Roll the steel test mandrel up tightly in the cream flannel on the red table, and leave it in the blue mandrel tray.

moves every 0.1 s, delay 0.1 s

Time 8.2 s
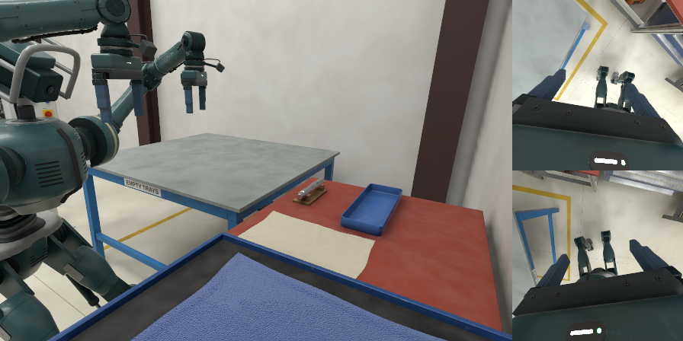C518 R427525416499600499482499402110e365489377 L448529508499600500482500402110e395501553

hold
R500498500 L500498500
R500492500e500492500 L500492500e500492500
R500484500e500483500 L500483500e500483500
R500477500e500478500 L500477500e500478499
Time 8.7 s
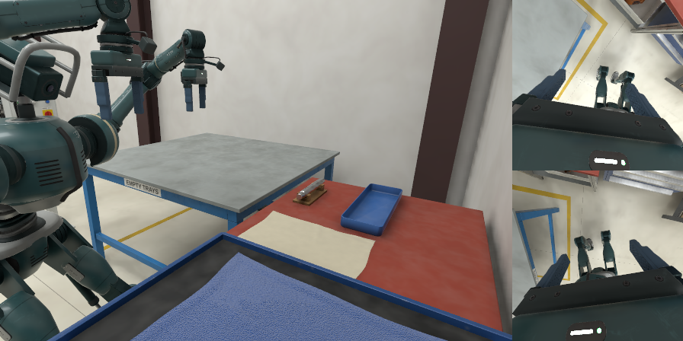C518 R427522416499600499482499402110e365488377 L449527508499600500482500402110e395500552

R500474500e501478501 L500474500e500477498
R500475500e501478501 L500475500e500477498
R500477500e500478501 L500477500e500478499
R500479500e500479500 L500480500e500479500
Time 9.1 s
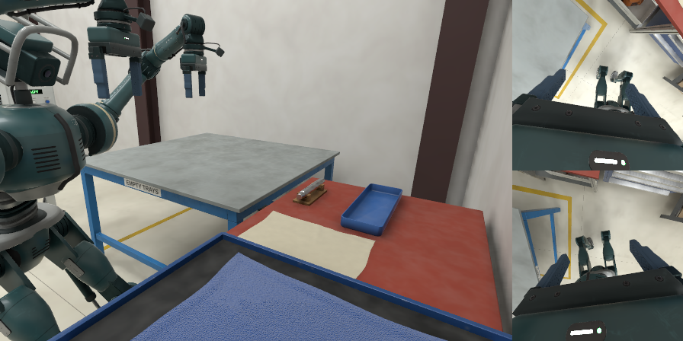C518 R427511416499600499482499402110e365479378 L449516508499600500482500402110e394490552

R500479500e500479500 L500479500e500479500
R500480500e500479499 L500480500e500479501
R500481500e500478499 L500481500e500479501
R500485500e499479498 L500485500e500481503
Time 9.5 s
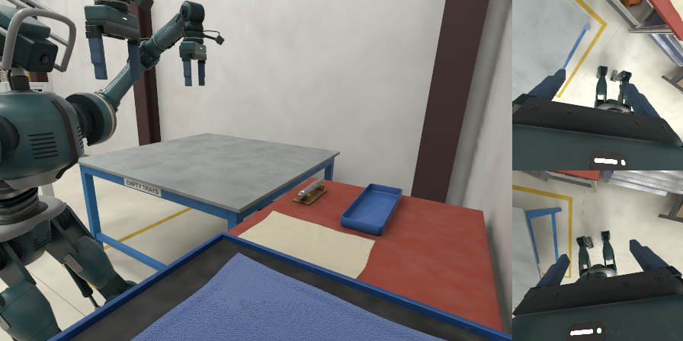C518 R427502416499600499482499402110e365467378 L449506508499600500482500402110e394479552

R500492500e499487498 L500492500e500489503
R500498500
hold
hold
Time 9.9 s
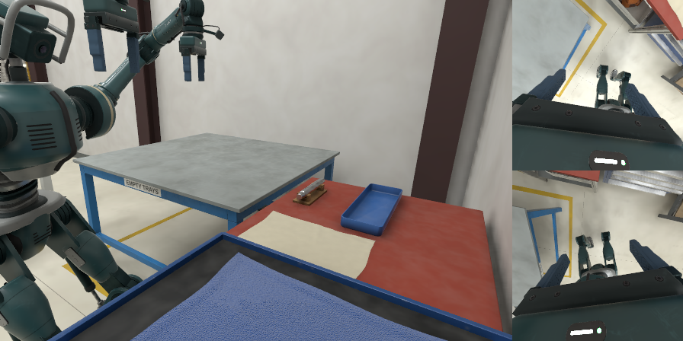C518 R427500416499600499482499402110e365464377 L449504508499600500482500402110e395476553

hold
hold
B504502497
B511507490
B521513481
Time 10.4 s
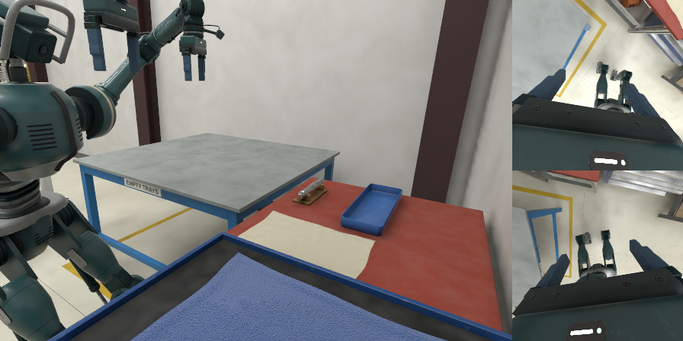C518 R428499415500600499481499402110e366464377 L450504507500600500481500402110e398476553

B531518472
B539523464
B546527458
B552530453
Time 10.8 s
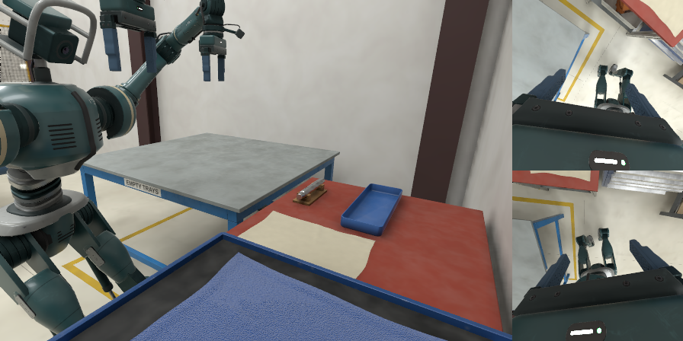C518 R438500413500600499473499404110e372464379 L469504502499600500473500404110e415476552

B557531450
B559532447
B560533446
B558533447
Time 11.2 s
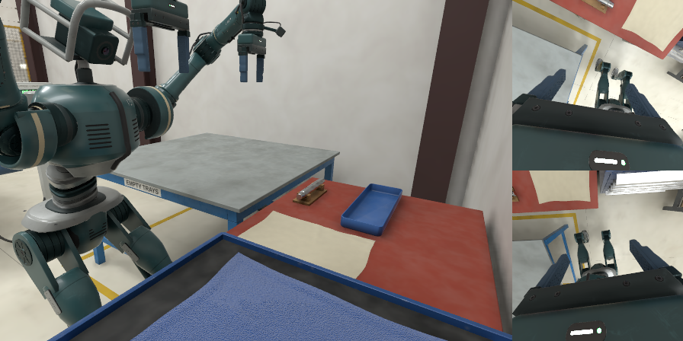C518 R456500405499600499459499409110e385464383 L500504490499600500459500409110e453476547

B556532449
B551529454
B546525459
B538521465
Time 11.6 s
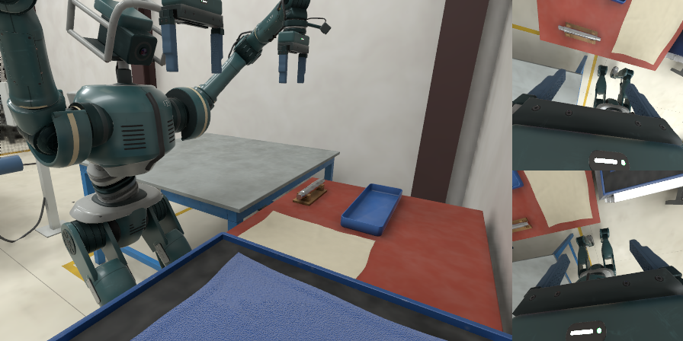C518 R474500395499600500445499417110e402464384 L531504471499600501445500417110e498476533

B530517472
B520513481
B511507490
hold
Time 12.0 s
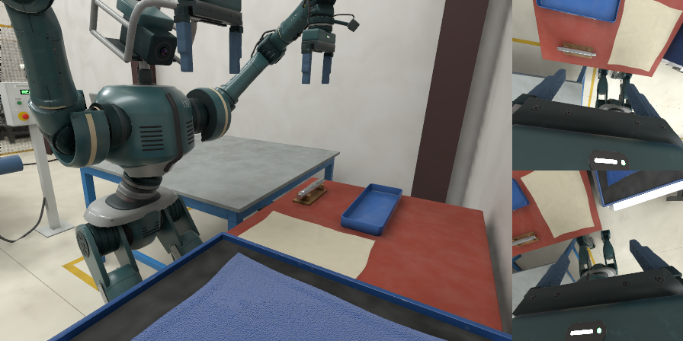C518 R480500390499600500440499420110e408464383 L542504463499600501440500420110e513476527

hold
hold
hold
hold
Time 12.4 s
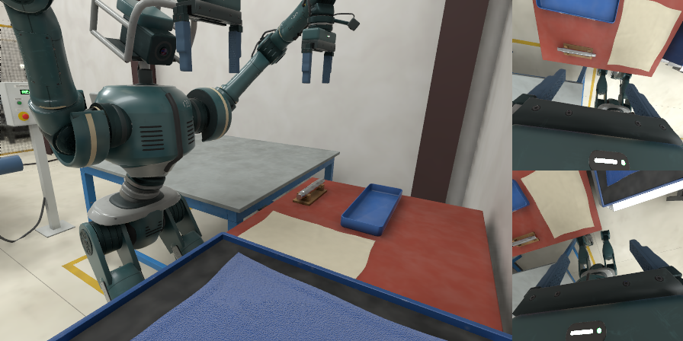C518 R480500390499600500440499420110e407464383 L541504463499600500440500420110e513476527

hold
hold
L500500501
L502500504500498500500
L504500510500494499500
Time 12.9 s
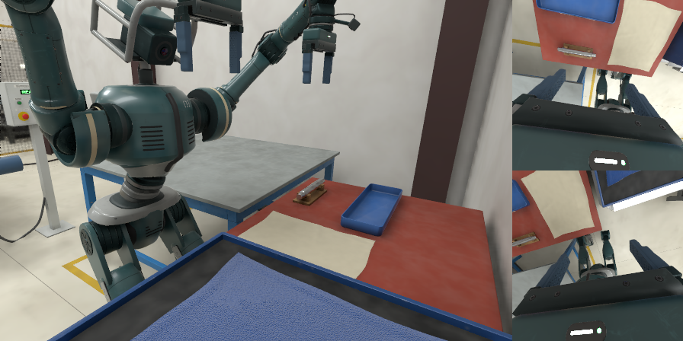C518 R480500390499600500440499420110e407464383 L541504463499600500441500420110e513476527

L507500517501490498500
L510501524501487497500e493500516
L512503530501483497500e491500521
L513504537501480497500e491502525
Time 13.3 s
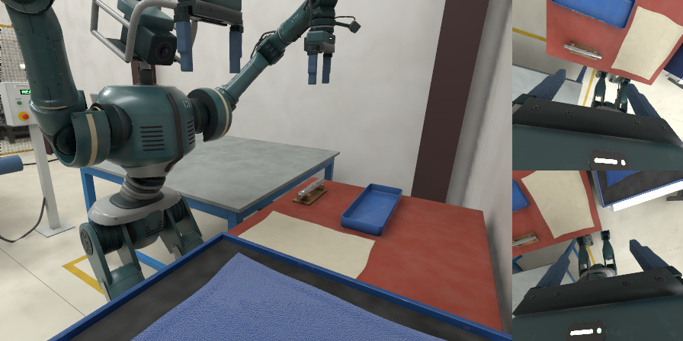C518 R480500390499600500440499420110e408464383 L545505473503600502457503410110e511476534

L513506543501477498500e490505529
L512510548500474499500e489509532
L511514551500472499500e488512534
L509520553500471500500e488516535
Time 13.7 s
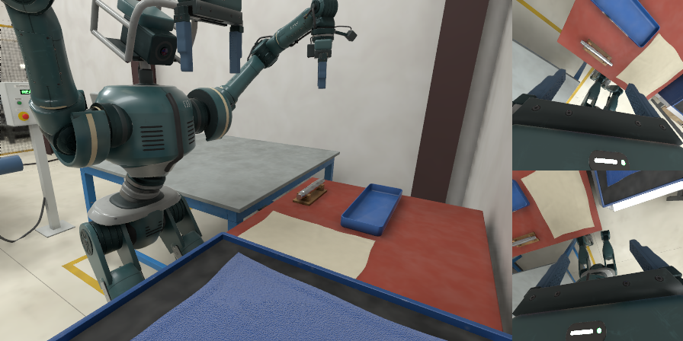C518 R480500390499600500440499420110e408464383 L551509493504600503493504400110e506480548

L506525552500470501500e489520535
L503532549499470502500e490524535
L500537544499471504500e491528533
L498543538499472505500e494532530
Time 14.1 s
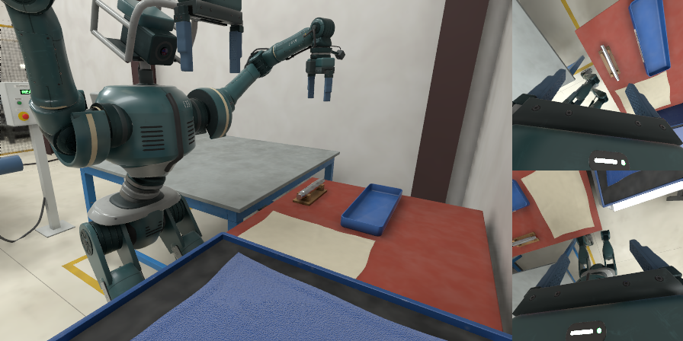C518 R480500390499600500440499420110e408464383 L552520511501600503531503405110e503487559

L496547529499474506500e496535526
L495550520499477506500
L494551510500479506500e503539516
L494551501500482505500e506540511
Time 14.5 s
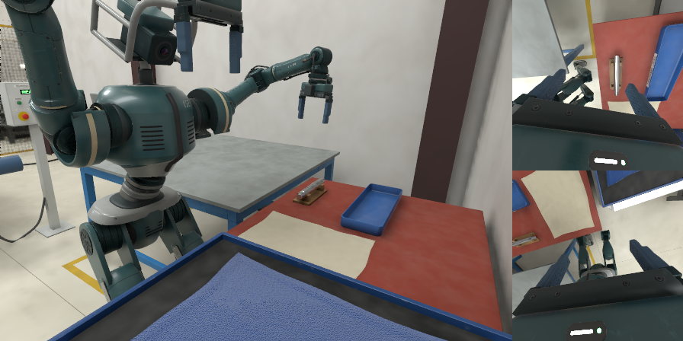C518 R480500390499600500440499420110e408464383 L551540522492600500563505423110e501502571

L494549492501485505500e509538506
L495545484501487503500e513537500
L497541478501490501500e516537496
L499537473501493499500e519534491
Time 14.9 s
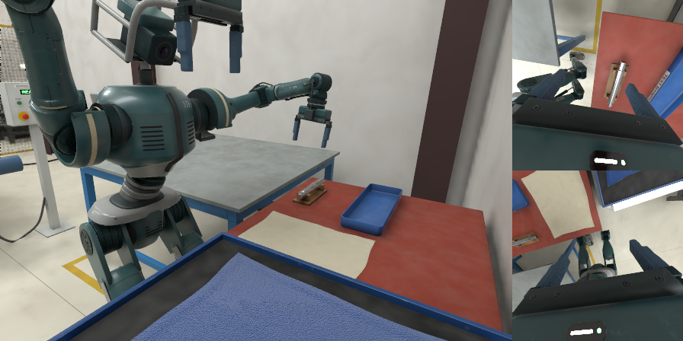C518 R480500390499600500440499420110e408464383 L548562517487599498579510440110e507523573

L501532469501495498500
L501527467501496497500e520526484
Re499498499 L501521467501497495500e518520483
L501516469501499494500e516514485
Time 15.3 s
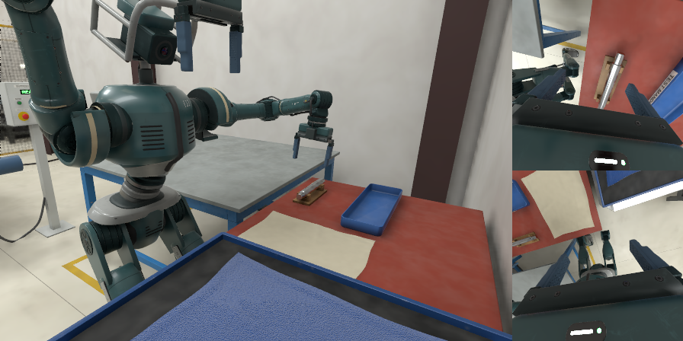C518 R480499390499600500440499420110e407464383 L548573505490599499583508444110e513532568

L501511472500500495500e514511485
L501508475500500496500e512508487
L500506480500499496500e510504488
L500504485500500497500e507504491
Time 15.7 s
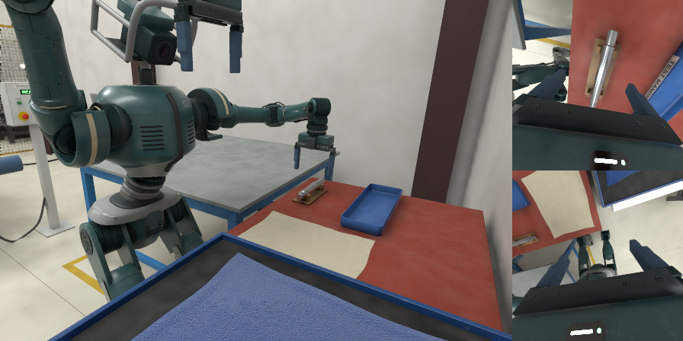C518 R480500390499600500440499420110e407464383 L549578493497600500584502445110e519537561

L500502491500500498500e504502495
L500501496
hold
hold
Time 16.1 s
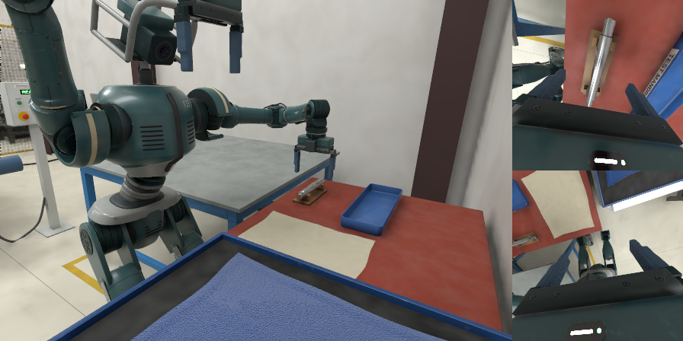C518 R480500390499600500440499420110e407464383 L548579490500600500584500445110e521538558

R500501500500501500496
R499504501500503500500
R498508502500507500490e498503495
R497514503500512500500e496505491
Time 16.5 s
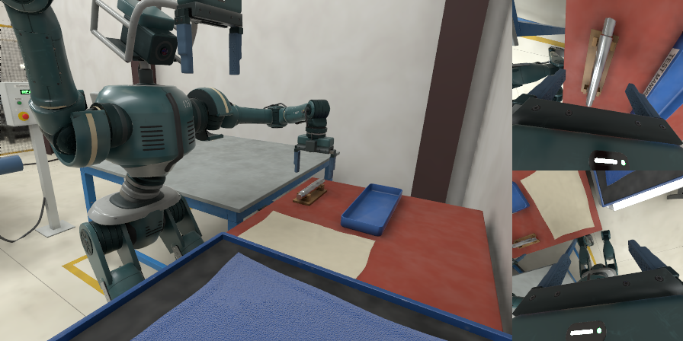C518 R479501391499600500436499423097e407464382 L548579490500600500584500445110e521538558

R497519504500516500490e495505490
R496521505500518500500e494504490
R496522506500519500490e495506489
R496523505500520500500e496507488
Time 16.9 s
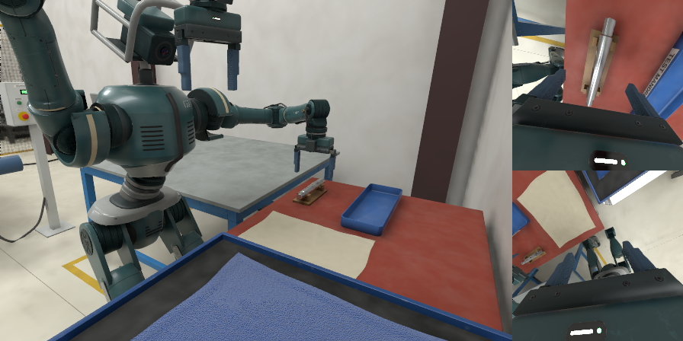C518 R478509392499600499421499439083e405466379 L548579490500600500584500445110e521538558

R496524505501520500490e497508488
R496524505501519500500e497507489
R496526505500519500490e498508488
R496526505500519500500e498506491
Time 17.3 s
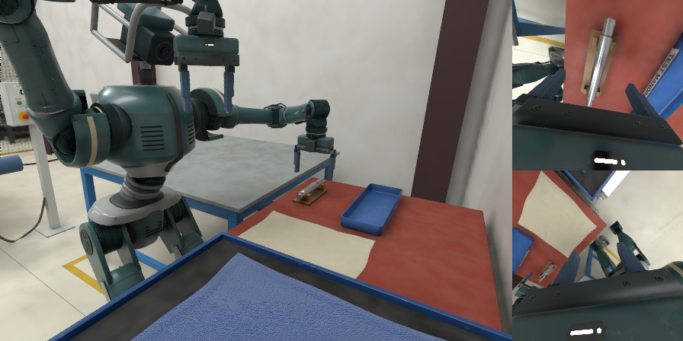C518 R476521395499600500405499468060e404470373 L548579490500600500584500445110e521538558

R496527505500519500489e497503495
R495528505500519500500e499506493
R495529505500519500489e500507492
R496530505500519499500
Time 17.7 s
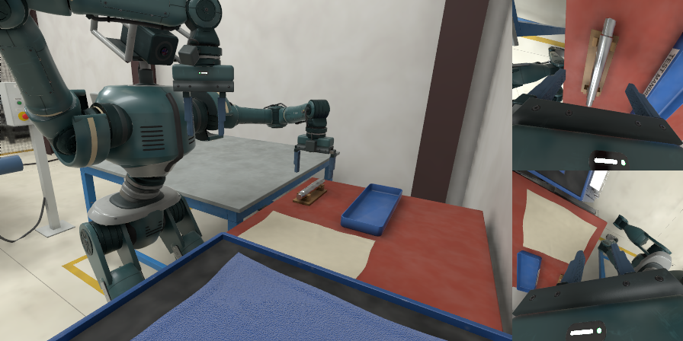C518 R474533397499600500400499495040e404472370 L548579490500600500584500445110e521538558

R496531505500519499491
R496532506501519500500
R496532505501520500497e506506494
R496533505500520500500e508507494
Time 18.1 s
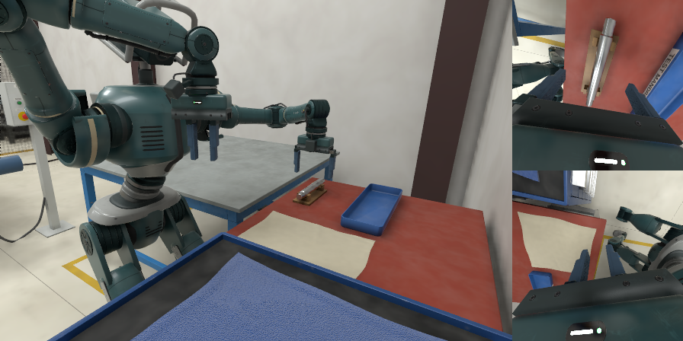C518 R472544399500600500402500520028e404473370 L548579490500600500584500445110e521538558

R496534505500519500500e508503499
R496534505500519500500
R496532505500518500500e511503500
R497525503500514500500e509508494
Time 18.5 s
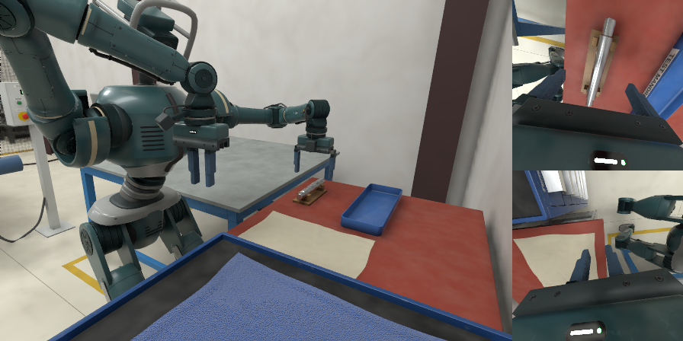C518 R470560401500600500413500550028e409475369 L548579490500600500584500445110e521538558

R498518502500509500500e507507495
R499508501500505499500
R500502501
hold
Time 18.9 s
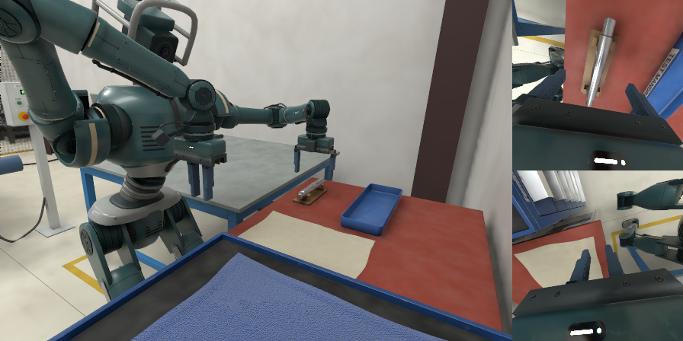C518 R470565402500600500418500557028e411476368 L548579490500600500584500445110e521538558

R500500500
L500502500500500500460
L500511500500500500460
L500521500500500500460
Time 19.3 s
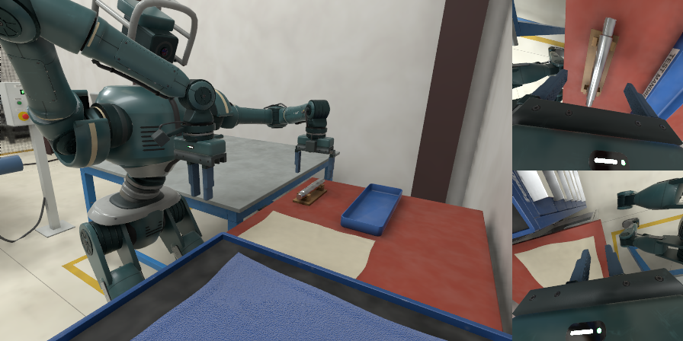C518 R470565402500600500418500557028e411476368 L548581490500600500584500445095e521539559

L500529500500501500460
L500531500500501500460
L500524500500500500467
L500515500
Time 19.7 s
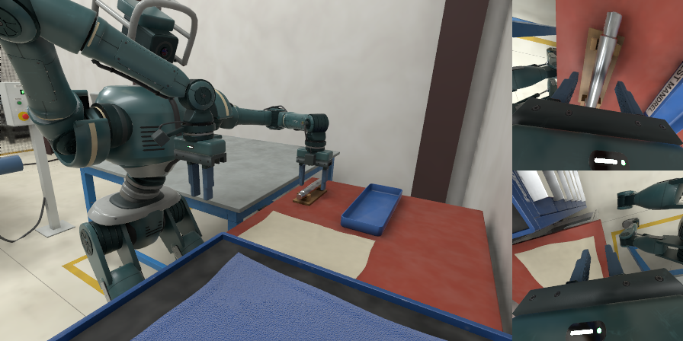C518 R470565402500600500418500557028e411476368 L548591490499600500583501445064e521540559

L500506500
L500502500
hold
L500500500500500500460
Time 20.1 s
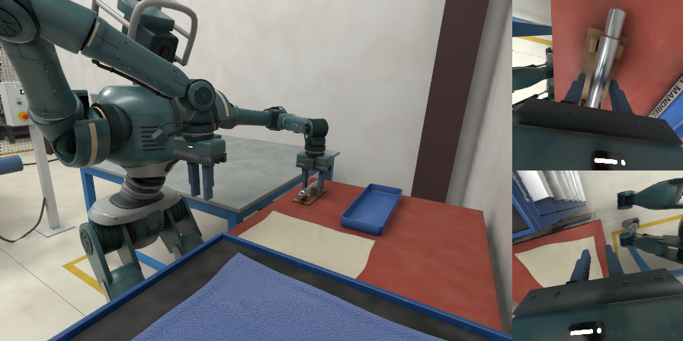C518 R470565402500600500418500557028e411476368 L548594490500600500584500445044e520541559

L500500500500500500460
L500500500500500500465
hold
hold
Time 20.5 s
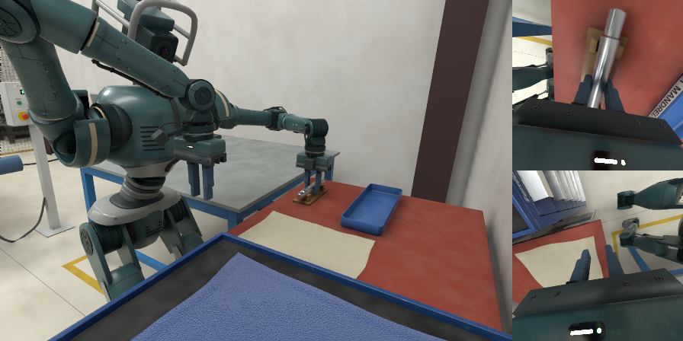C518 R470565402500600500418500557028e411476368 L548594490500600500584500445025e520541559

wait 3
L500495500
L499490498
L495481490
L490475481
L485476469
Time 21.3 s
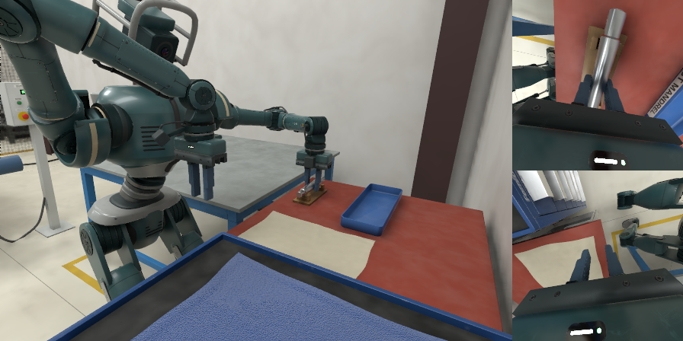C518 R470565402500600500418500557028e411476368 L547590487499600500584501445025e522542557

L479484459
L476492453
L475497451500501500500e519513457
L475500451e518502456
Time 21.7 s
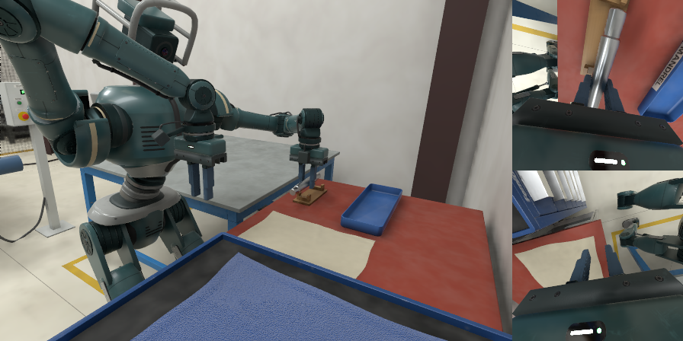C518 R470565402500600500418500557028e411476368 L538584470500600500584500445025e531548540

L475500451499501500500e516495455
L475499451e513495453
L475499452499501500500e510493453
L475500452e506493449
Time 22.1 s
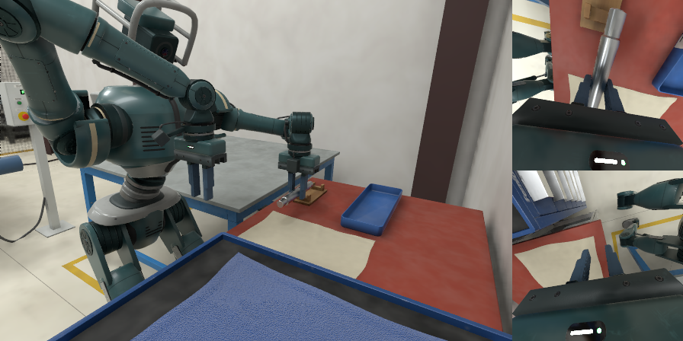C518 R470565402500600500418500557028e411476368 L527585449500600500583500444025e536546520

L475501452e502497448
L475505453e498503451
L477512457e494507455
L480519462500501500500e492510462
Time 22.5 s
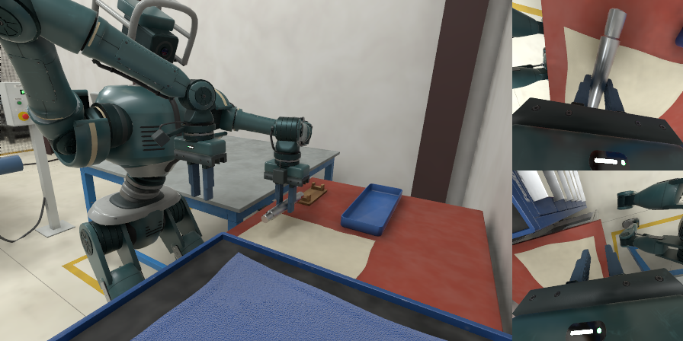C518 R470565402500600500418500557028e411476368 L517588429500600500583500444025e536546498

L484523469e491511470
L490520481
L496513491
L499508498499500500500
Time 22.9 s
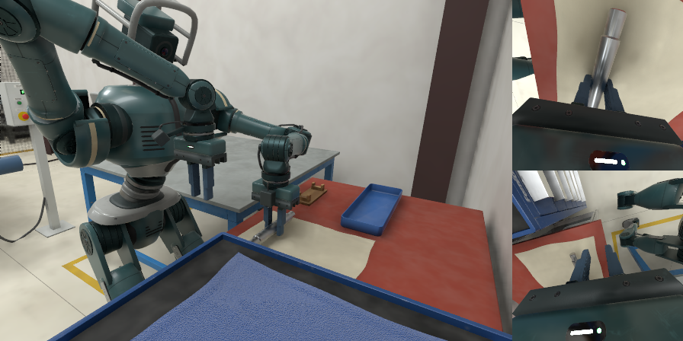C518 R470565402500600500418500557028e411476368 L511597418500600501582500443025e532550489

L500504499
L500502500
hold
hold
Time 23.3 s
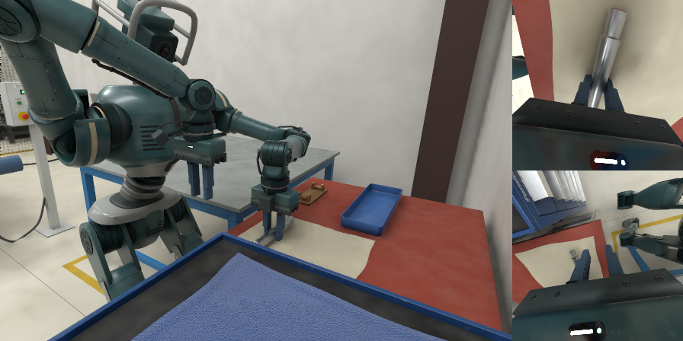C518 R470565402500600500418500557028e411476368 L511598418500600500582500443025e532551489

L500498500
hold
hold
hold
L500498500
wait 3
R502505500 L500500500500500500514
R505511500 L500499500
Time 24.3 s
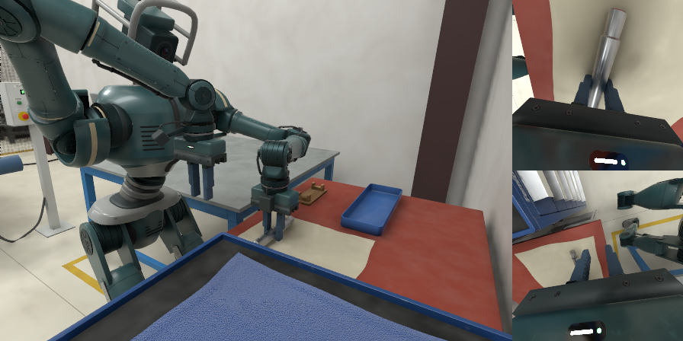C518 R470565402500600500418500557028e412476368 L511598418500600500582500443025e532551489

R510519500 L500495500
R514525500 L500491502
R516529500 L501486509
R517531500 L502483518500500500493
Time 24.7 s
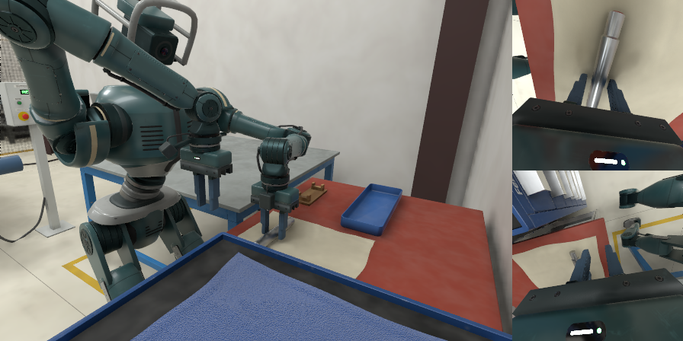C518 R474573402500600500418500557028e418479368 L511596418500600500582500443039e533550489

R515532501e526521498 L504487533
R514532502e524523497 L505493545500500500492
R510531504e522523497 L505500550
R507529505e518525494 L503506550
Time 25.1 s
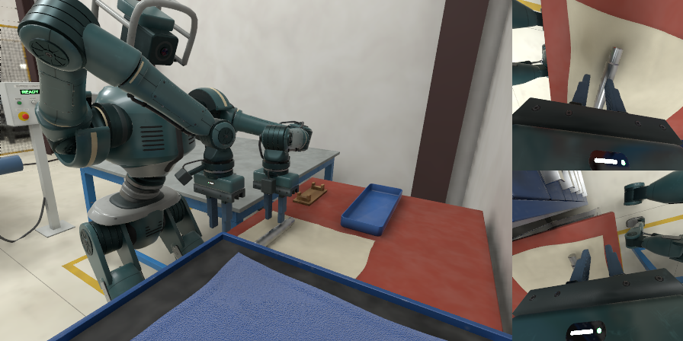C518 R480586402500600500418500557028e429487368 L512591431501600500582499443028e536548501

R504524504e514520496 L500512543
R502518502e510513499 L499516534
R501511500e505509499 L499515520
R500506500e502508497 L500511508
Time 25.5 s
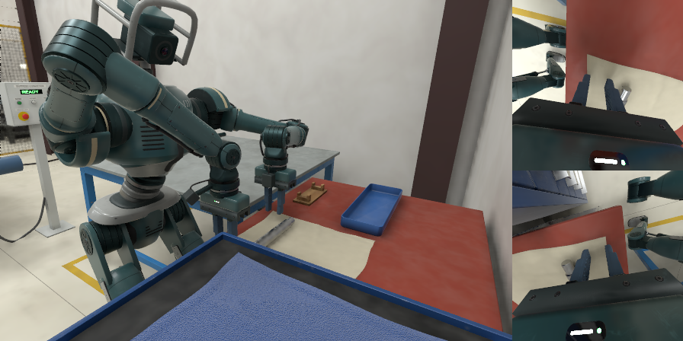C518 R482597404500600500418500557028e436496366 L513596450500600500582499443028e535549522

R500502500e500505497 L500506501
hold
hold
hold
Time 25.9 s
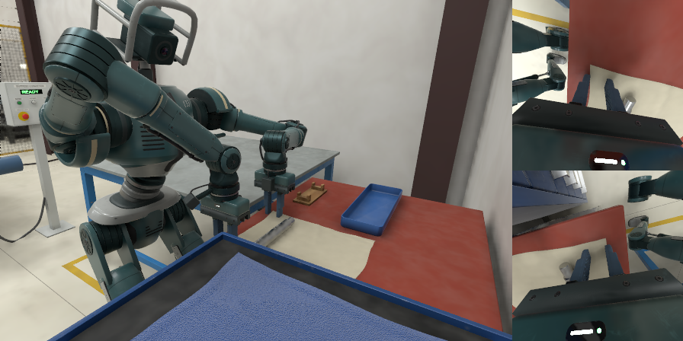C518 R482598404500600500418500557028e436498365 L513598451500600500582500443028e535550522

R499501500 L500501499
R498503501 L500503499
R498503501 L499504499
R498503501 L499504500
R499503500500500501500 L500503500
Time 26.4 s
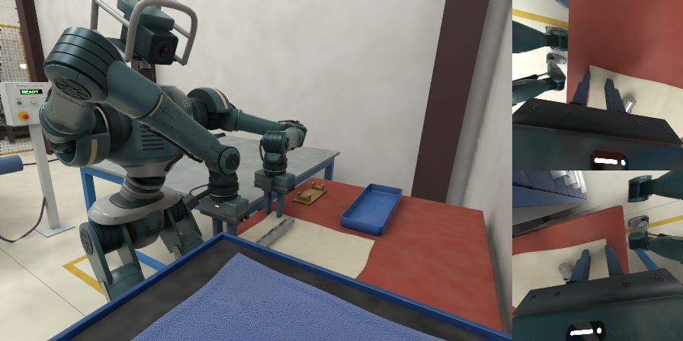C518 R482599405501600500418501557028e436498365 L513598450500600500582500443028e535550522

hold
R500502500 L500502500
L501502499
R501502499500500500490 L502501498500500500490
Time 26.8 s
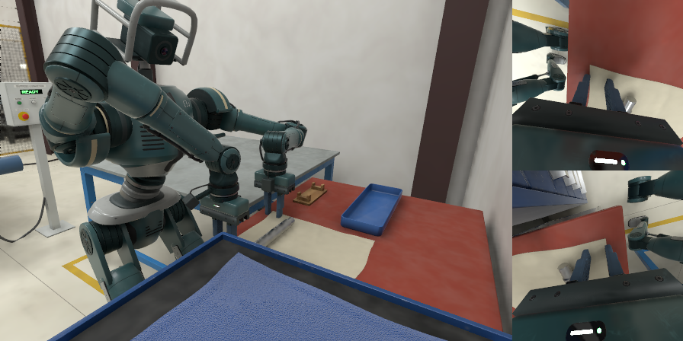C518 R482599405500600500418500557028e436498365 L513598450500600500582500443028e535550522

R503501498 L503501497
R504501497500500500490 L504501497500500500490
R504502496500500500491 L505502497500500500491
R504501497500500500492 L504502498500500500494
